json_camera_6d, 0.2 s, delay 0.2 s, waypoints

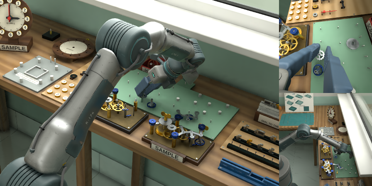R 16 -6 1624, -58 47 67, 72 -10 69, 18. Base. Camera 934, 5 -82 -56
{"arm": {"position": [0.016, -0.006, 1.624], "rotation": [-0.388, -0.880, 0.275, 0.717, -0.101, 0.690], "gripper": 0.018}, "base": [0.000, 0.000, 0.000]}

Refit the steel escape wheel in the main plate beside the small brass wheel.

{"arm": {"position": [0.015, -0.021, 1.613], "rotation": [-0.389, -0.879, 0.275, 0.718, -0.102, 0.689], "gripper": 0.010}, "base": [0.000, 0.000, 0.000]}
